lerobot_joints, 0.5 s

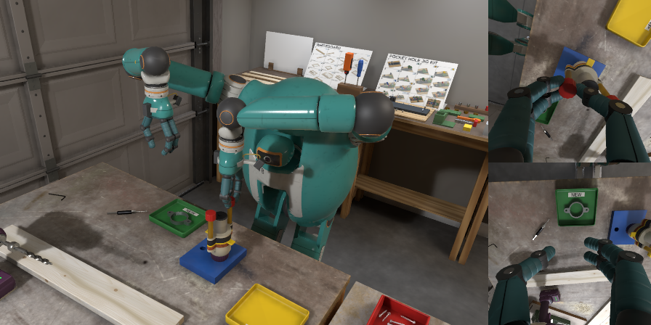R joints 104 73 -63 108 111 -103 -28, 414 -217 263, 0 -1 -100, -1 100 -1, 41, tips 0 -30 145, 12 29 146, -12 29 146. L joints 120 46 -89 101 -67 80 97, 417 29 186, 0 0 -100, 94 33 0, 13, tips 0 15 144, 12 -15 145, -12 -15 145. Torso joints 472. Base. Camera 1101 511 721, -75 -48 -45, -56 83 4
{"right_j1.pos": 104.3, "right_j2.pos": 72.9, "right_j3.pos": -63.2, "right_j4.pos": 108.4, "right_j5.pos": 110.7, "right_j6.pos": -103.1, "right_j7.pos": -28.0, "right_grip.pos": 33, "right_thumb_x.pos": 0.0, "right_thumb_y.pos": -29.7, "right_thumb_z.pos": 145.4, "right_index_x.pos": 11.5, "right_index_y.pos": 28.6, "right_index_z.pos": 146.4, "right_middle_x.pos": -11.5, "right_middle_y.pos": 28.6, "right_middle_z.pos": 146.4, "left_j1.pos": 120.0, "left_j2.pos": 45.6, "left_j3.pos": -88.9, "left_j4.pos": 101.3, "left_j5.pos": -67.4, "left_j6.pos": 80.0, "left_j7.pos": 96.6, "left_grip.pos": 10, "left_thumb_x.pos": 0.0, "left_thumb_y.pos": 15.0, "left_thumb_z.pos": 144.0, "left_index_x.pos": 11.5, "left_index_y.pos": -15.2, "left_index_z.pos": 145.4, "left_middle_x.pos": -11.5, "left_middle_y.pos": -15.0, "left_middle_z.pos": 145.3, "t1.pos": 471.6, "forward.pos": 0.0, "left.pos": 0.0, "turn_left.pos": 0.0}

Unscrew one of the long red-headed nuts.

{"right_j1.pos": 104.2, "right_j2.pos": 72.8, "right_j3.pos": -63.2, "right_j4.pos": 108.4, "right_j5.pos": 110.7, "right_j6.pos": -103.0, "right_j7.pos": -28.0, "right_grip.pos": 33, "right_thumb_x.pos": 0.0, "right_thumb_y.pos": -30.0, "right_thumb_z.pos": 145.4, "right_index_x.pos": 11.5, "right_index_y.pos": 29.0, "right_index_z.pos": 146.5, "right_middle_x.pos": -11.5, "right_middle_y.pos": 29.0, "right_middle_z.pos": 146.5, "left_j1.pos": 126.2, "left_j2.pos": 45.9, "left_j3.pos": -97.2, "left_j4.pos": 102.1, "left_j5.pos": -62.6, "left_j6.pos": 74.1, "left_j7.pos": 155.4, "left_grip.pos": 0, "left_thumb_x.pos": 0.0, "left_thumb_y.pos": -21.9, "left_thumb_z.pos": 118.6, "left_index_x.pos": 11.5, "left_index_y.pos": 16.3, "left_index_z.pos": 128.6, "left_middle_x.pos": -11.5, "left_middle_y.pos": 14.9, "left_middle_z.pos": 128.8, "t1.pos": 472.1, "forward.pos": -0.1, "left.pos": -0.1, "turn_left.pos": 0.0}
